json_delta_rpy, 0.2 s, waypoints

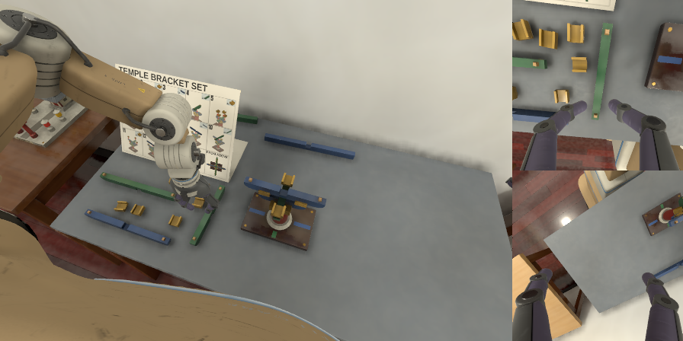R 353 -293 422, 0 0 -100, 49 87 -1, 126, tips 0 -74 146, 0 74 147. L 303 289 98, -1 0 -100, 21 -98 0, 30, tips 0 24 146, 0 -23 146. Base. Head 23 54. Camera 84 28 701, 53 23 -82, 39 -92 0

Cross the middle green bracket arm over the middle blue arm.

{"right": {"position": {"x": 0.1, "y": -0.4, "z": 0.0}}, "left": {"position": {"x": 4.0, "y": -3.0, "z": -18.5}, "rotation": {"roll": -0.4, "pitch": -0.5, "yaw": -7.8}, "index": {"index_x": 0.0, "index_y": 0.6, "index_z": -0.1}}}
